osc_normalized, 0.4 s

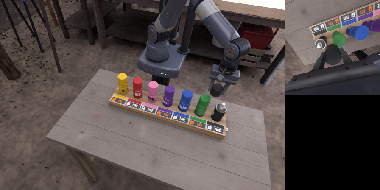R 361 385 214, 0 -1 -100, 1 -100 1, 48. Base. Camera 1019 262 820, -62 -23 -75, -37 93 2

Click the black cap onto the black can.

[0.088, 0.303, -0.122, 0.000, 0.000, 0.000, 0.18, 0.000, 0.000, 0.000]
